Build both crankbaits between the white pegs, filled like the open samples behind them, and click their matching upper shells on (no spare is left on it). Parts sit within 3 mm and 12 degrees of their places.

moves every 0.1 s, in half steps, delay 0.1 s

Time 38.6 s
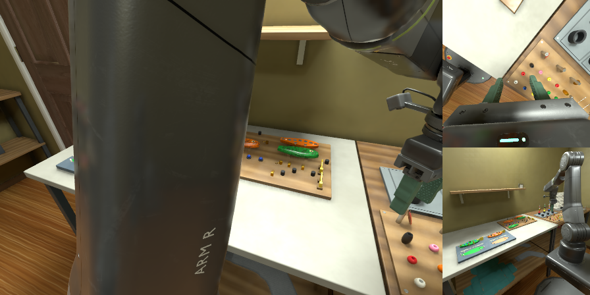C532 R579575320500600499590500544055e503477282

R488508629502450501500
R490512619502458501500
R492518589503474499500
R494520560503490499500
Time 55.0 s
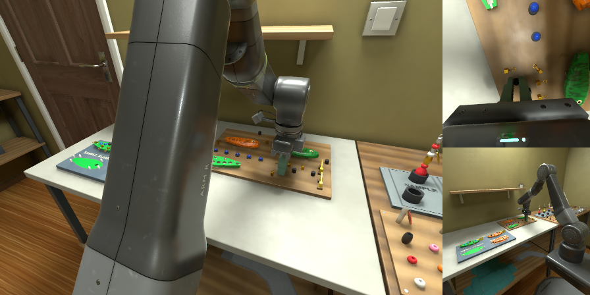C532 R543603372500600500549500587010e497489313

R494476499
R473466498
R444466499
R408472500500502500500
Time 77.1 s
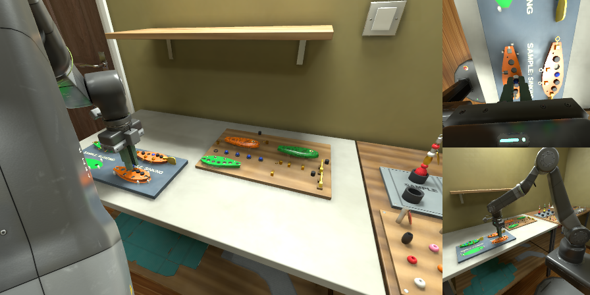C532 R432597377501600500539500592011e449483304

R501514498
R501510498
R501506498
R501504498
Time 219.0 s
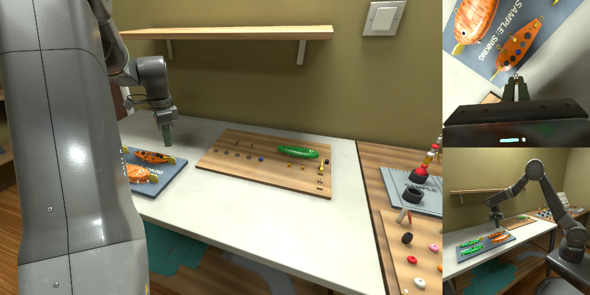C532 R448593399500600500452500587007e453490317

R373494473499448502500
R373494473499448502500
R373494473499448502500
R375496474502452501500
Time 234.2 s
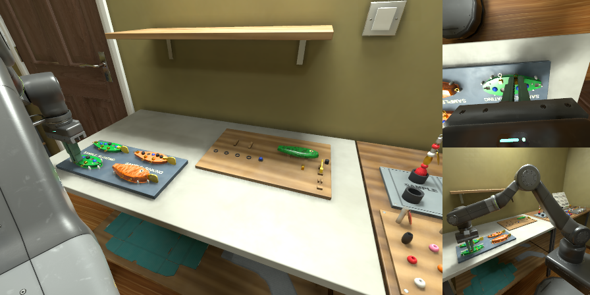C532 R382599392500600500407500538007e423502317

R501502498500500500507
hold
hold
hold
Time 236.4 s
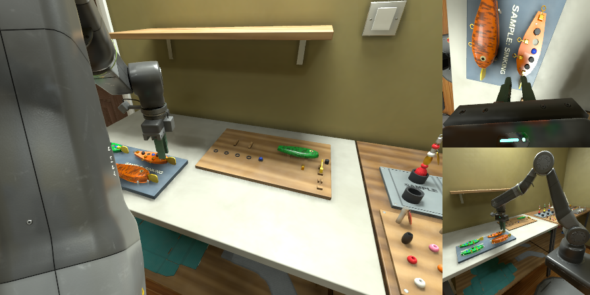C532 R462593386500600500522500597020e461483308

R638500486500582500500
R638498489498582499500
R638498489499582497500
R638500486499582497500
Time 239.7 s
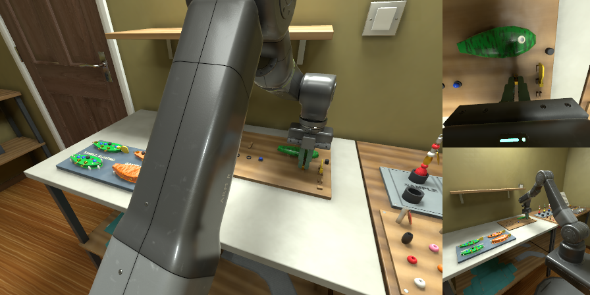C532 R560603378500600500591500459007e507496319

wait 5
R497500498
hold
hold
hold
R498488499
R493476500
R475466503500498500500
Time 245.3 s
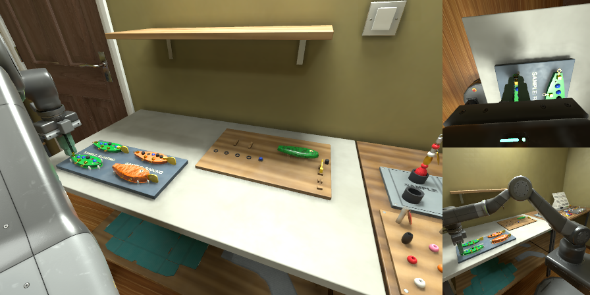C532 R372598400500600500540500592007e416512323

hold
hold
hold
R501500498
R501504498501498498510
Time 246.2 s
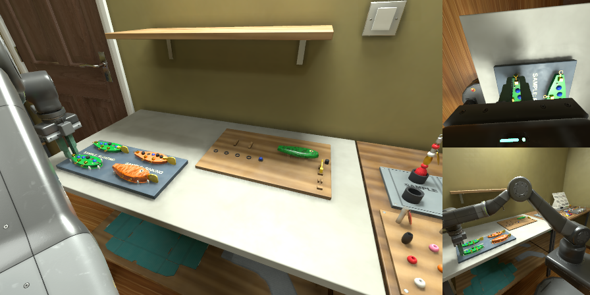C532 R372600400501600500539499592014e416512323

hold
R501490498
R506482499500502500506
R526474495
R553470490500502500500
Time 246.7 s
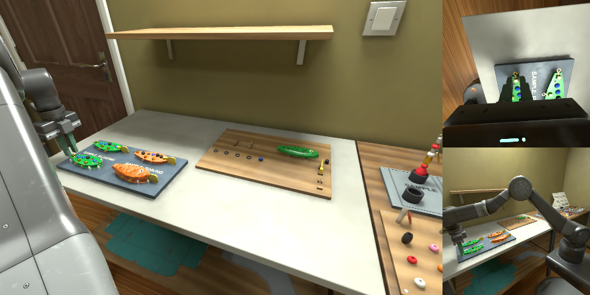C532 R375597400501600500540499592017e418510323

R587474485500508500500
R614484483500516500500
R628492480500522500500
R630496479500528500500
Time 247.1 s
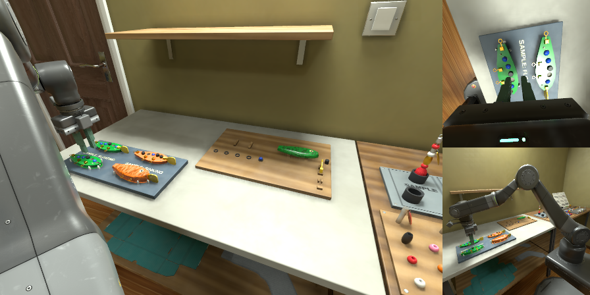C532 R397593397500600500549500587020e431498318

R633496479500534500500
R633496479500536500500
R633498479500536500500
R632498481500534500500
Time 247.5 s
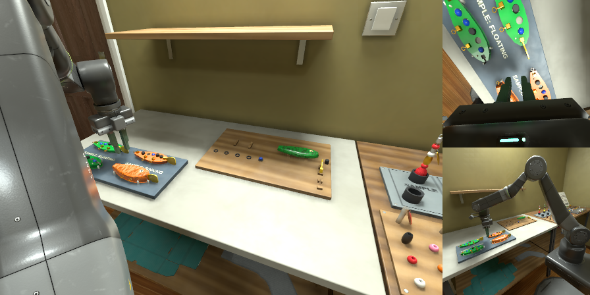C532 R427593393500600500571500571020e446489314

R632496481498534499500
R633496479499536497500
R633498479501536498500
R630498479500534500500
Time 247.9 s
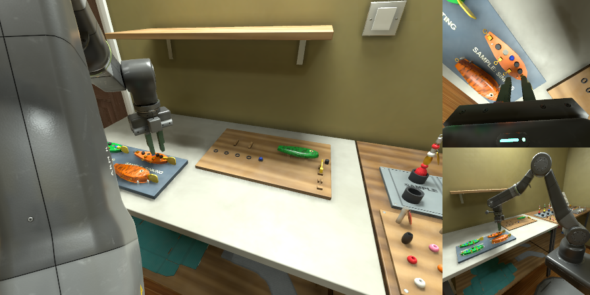C532 R456592389500600500587500549020e459484310

R630498479498534499500
R633496479499536497500
R633496479501536498500
R632498481500534500500
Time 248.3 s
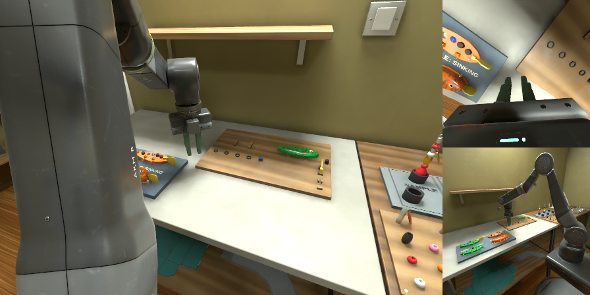C532 R485592385500600500597500524020e471482309

R632498481500534500500
R632498481499536497500
R632496481499536497500
R632496481501536498500
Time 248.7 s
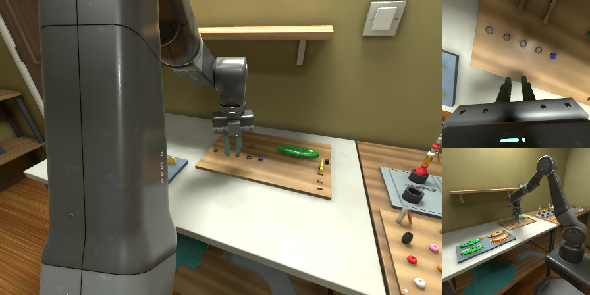C532 R514592381500600500600500497020e483484309

R631498478500534500500
R630498479500534500500
R631498482499532497500
R631498482499528497500
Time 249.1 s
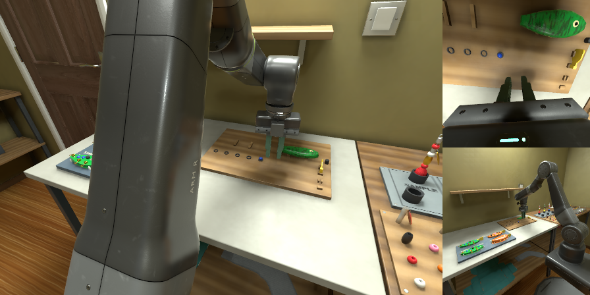C532 R544592377500600500596500472020e496487312

R623502480500522500500
R612506482501514498500
R584512486
R555516491
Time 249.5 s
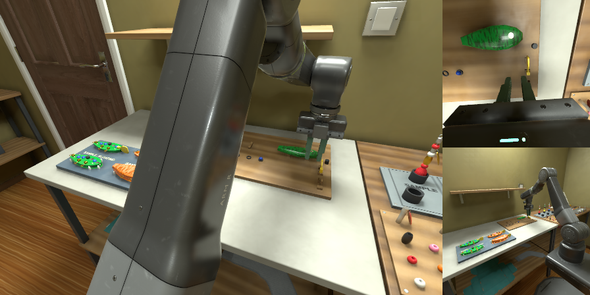C532 R568593373500600500592500461020e509494314

R525514497500500500500
R508510498
hold
hold
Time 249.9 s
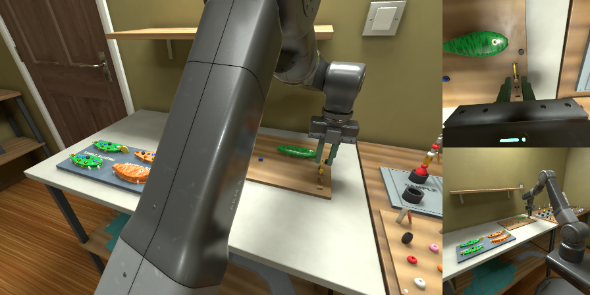C532 R572596373500600500592500461020e512496315

hold
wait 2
R496498500
R494500501
hold
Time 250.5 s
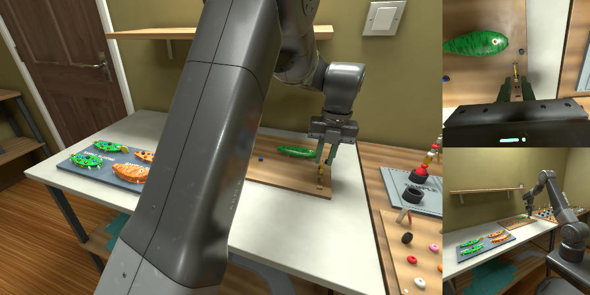C532 R571596373500600500592500461020e512496315

R498498499
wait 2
R499508497
R499516497500502500500
R499518497
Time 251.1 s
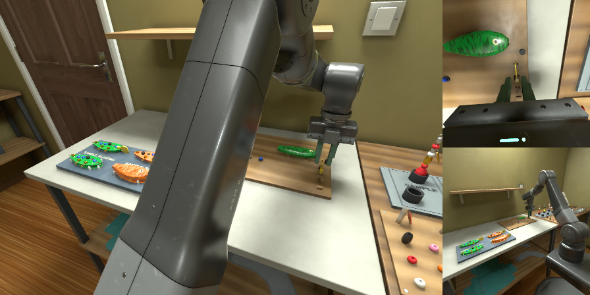C532 R571597373500600500592500461020e512496316

R498516499
R498512499
R498508499
hold
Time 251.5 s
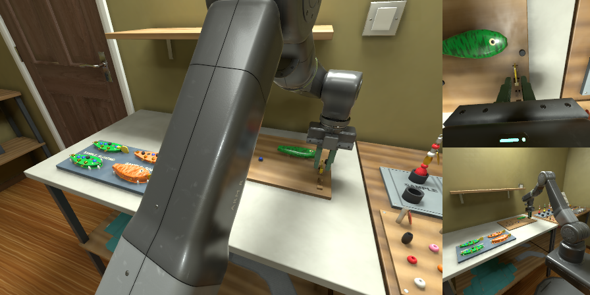C532 R571601373500600500592500460020e513497317

hold
R498498499501500498480
hold
hold
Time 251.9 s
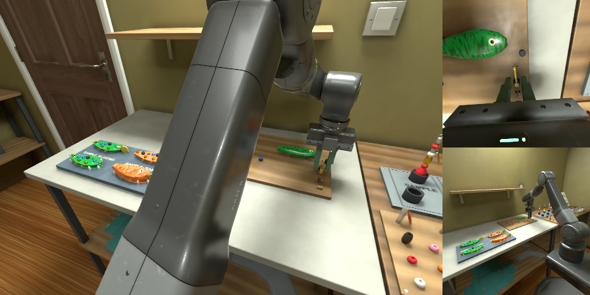C532 R571601373500600500592500460020e512497317

hold
hold
hold
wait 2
R498480499
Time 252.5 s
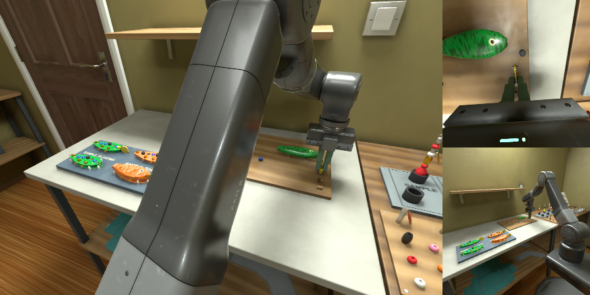C532 R571601373500600500592500460007e512497317

R494464499
R474460500500502500500
R446466504500504500500
R411474506500510500500
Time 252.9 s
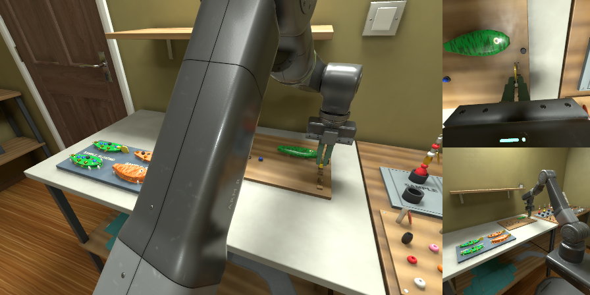C532 R568594373500600500591500459007e508493314

R386484509500520500500
R371492512499530502500
R368496512499536502500
R366496511500538500500
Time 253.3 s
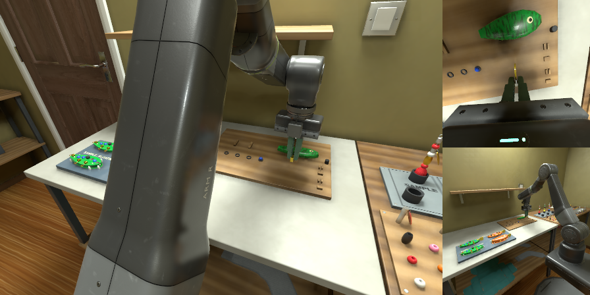C532 R542592375500600499583499444007e493486310

R366496511500540500500
R366496511502542501500
R366498511502542501500
R366498511501540503500
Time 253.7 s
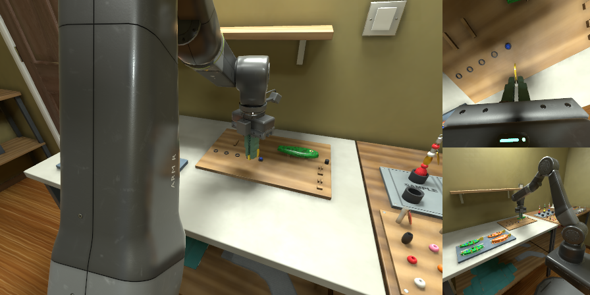C532 R513591378501600500561499421007e480482306

R368498512501540503500
R368498512499542502500
R366496511500542500500
R366496511502542501500
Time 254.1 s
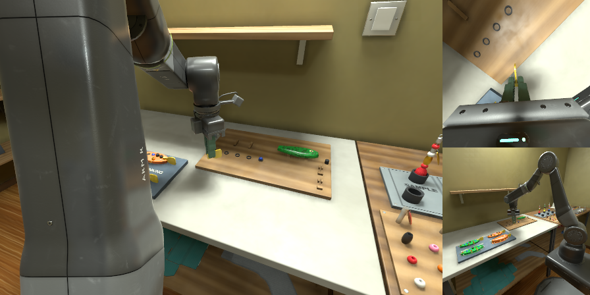C532 R483591381501600499534499406007e468481305

R366496511501540503500
R368498512501540503500
R368498512500542500500
R368496512500542500500
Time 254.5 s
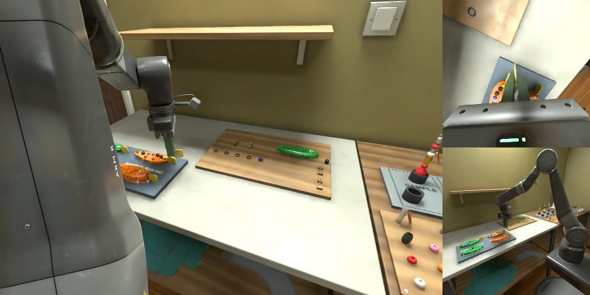C532 R454591383500600499504499400007e457482306

R368496512501540503500
R369498511501540503500
R369498511502538501500
R376502510502528501500
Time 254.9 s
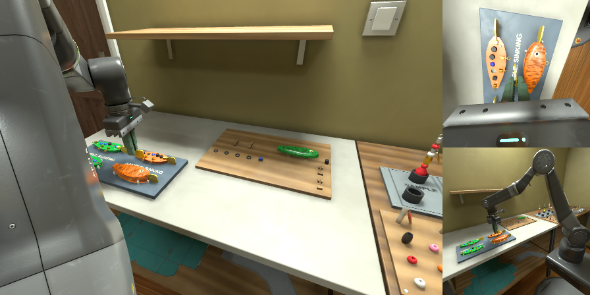C532 R424590386500600499473500404007e444487309

R388508510501518503500
R416514507499510502500
R446518504
R473514502
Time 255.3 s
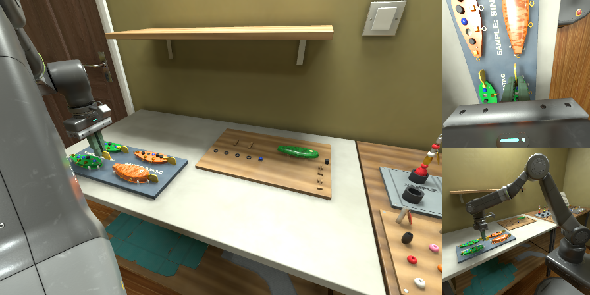C532 R402593388500600499462499408007e434493313

R491508499
R498502499502500501500
R501500498
hold
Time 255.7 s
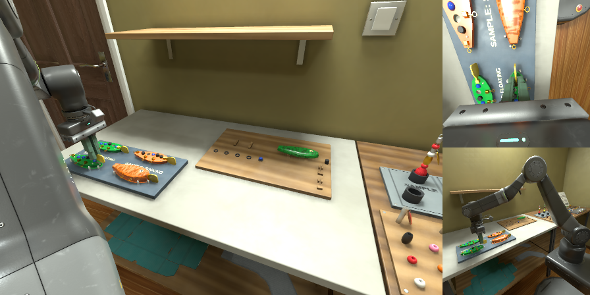C532 R400595388500600500462500408007e433493313

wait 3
R504498498
R507498497
R504498498
hold
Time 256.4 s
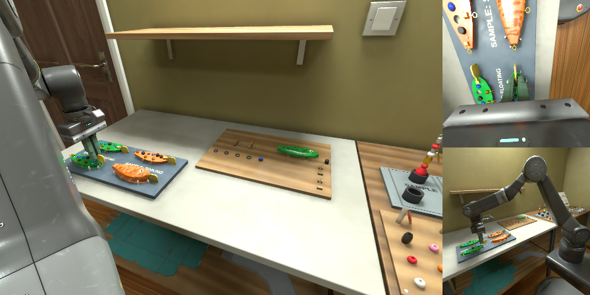C532 R400595388500600500462500408007e433493313

hold
R501508498
R501516498
R501514498
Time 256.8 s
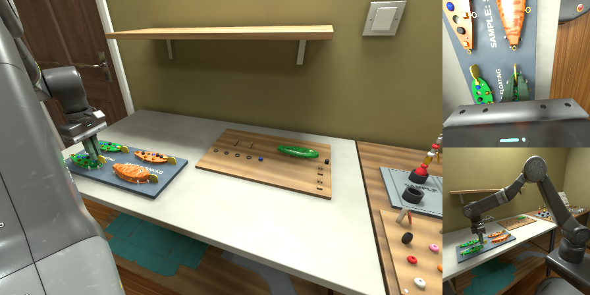C532 R400597388500600500462500408007e433494314

R501510498
R501508498
R501506498
R501502498
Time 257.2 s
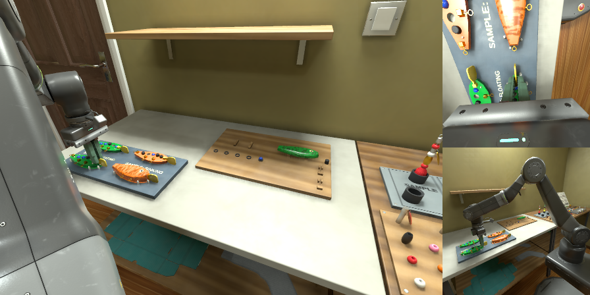C532 R400599388500600500462500408007e432494314

R501500498
hold
hold
R501502498
R501504498500500500510
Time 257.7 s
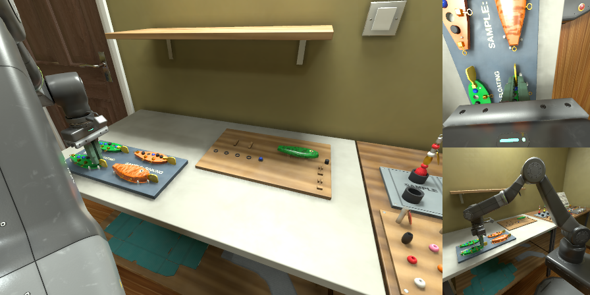C532 R400599388500600500462500408007e432495314

R501502498500500500507
hold
hold
hold
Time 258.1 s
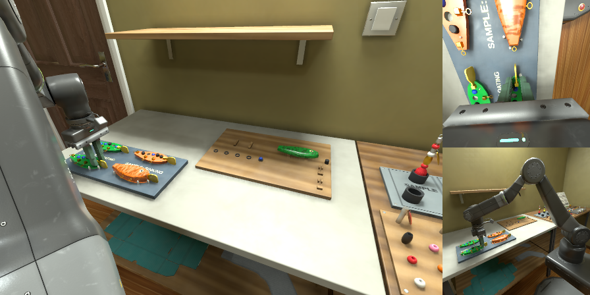C532 R400600388500600500462500408017e432495315

hold
hold
hold
R501484498
R507468497500500500540
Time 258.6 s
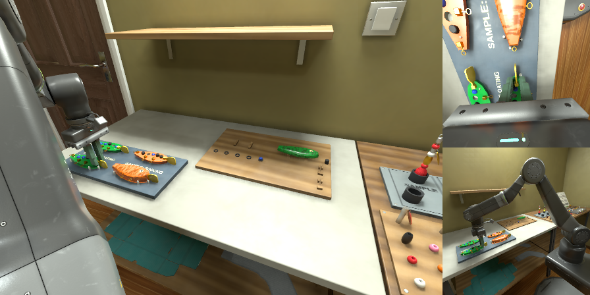C532 R400599388500600500462500408014e432494314

R529462499500500500540
R556468501500500500540
R592478503500500500540
R620488504500500500540
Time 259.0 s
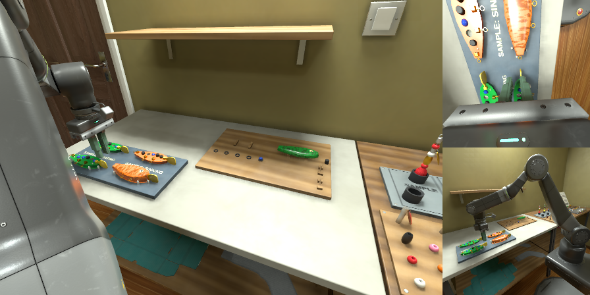C532 R412592389500600500462500408037e440490312

R633494505500500500527
R637498507
R638500505
R638500505
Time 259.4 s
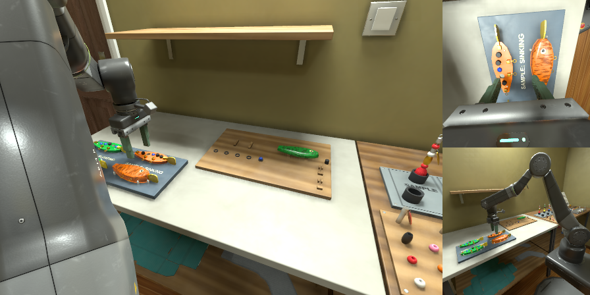C532 R442592391499600499462499408064e453486312

R638500505
R638500505501502498500
R638500505
R638500505
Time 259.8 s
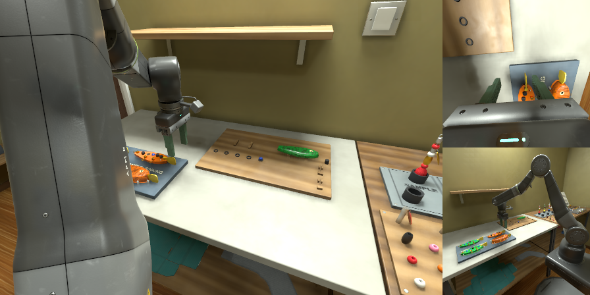C532 R472592392499600500461500408064e465485313

R638500505
R639500504
R638500505
R638500505
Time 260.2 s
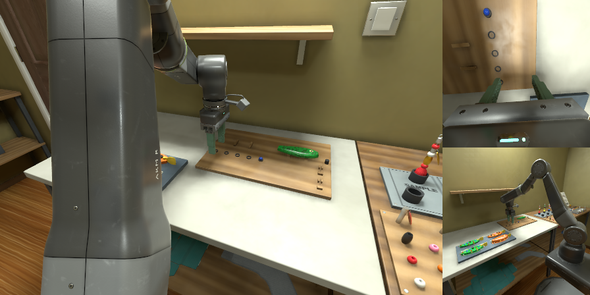C532 R503592394499600500461500408064e478488317

R638500505
R636500504
R636500504
R635500506
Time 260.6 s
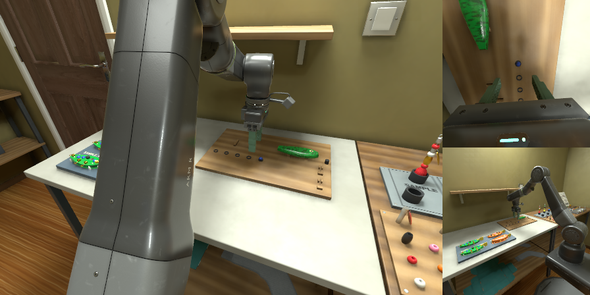C532 R533593395499600500461500408064e493494322

R631504506
R619510505500502500500
R592514503
R560518502
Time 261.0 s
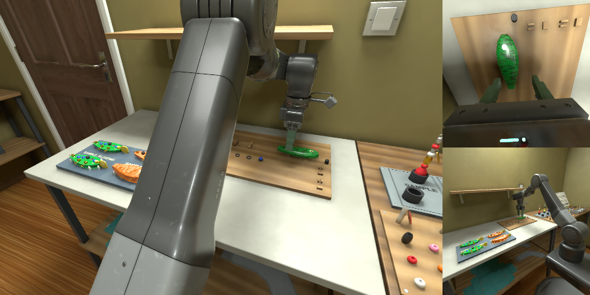C532 R559595397499600499460499408064e507503328

R528514501
R510510499
hold
hold
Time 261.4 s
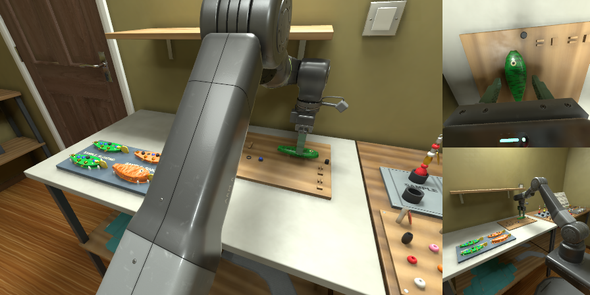C532 R563598397499600500460499408064e509506329

hold
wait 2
R496500500
hold
R496498500
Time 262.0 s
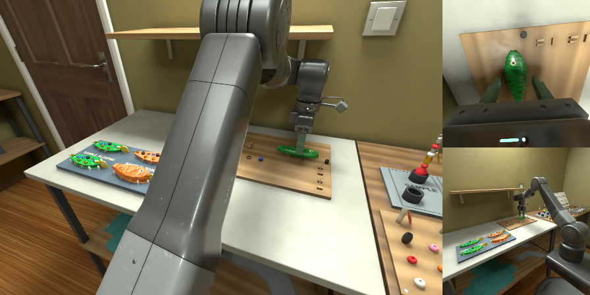C532 R563598397499600500460499408064e509506329

hold
hold
R501506498
R502516497
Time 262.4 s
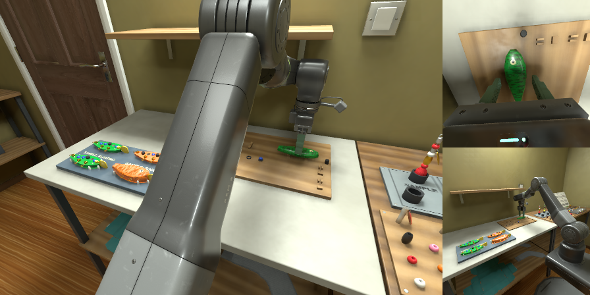C532 R563598397499600500460499408064e509506329

R502518497
R499516497
R498512499
R498506499
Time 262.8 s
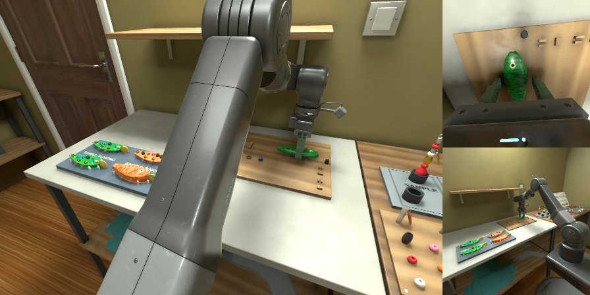C532 R563602397499600500460499408064e510507330

hold
R498498499500500500476
hold
hold
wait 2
